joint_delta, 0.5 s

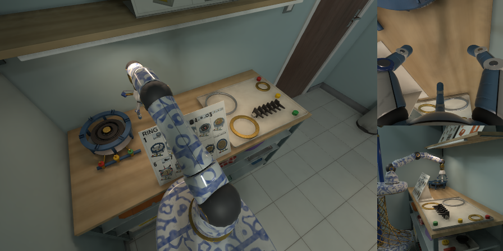R joints -8 61 -10 51 9 69 49, 682 40 938, -1 -1 -100, 65 -76 0, 118, tips 0 -67 146, 58 33 147, -58 33 147. Torso joints 582. Base. Camera 7 118 1600, 55 -28 -79, -46 -89 0

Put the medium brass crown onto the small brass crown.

R500500500500500500500501t500501500i500500500m500500500 B500370501
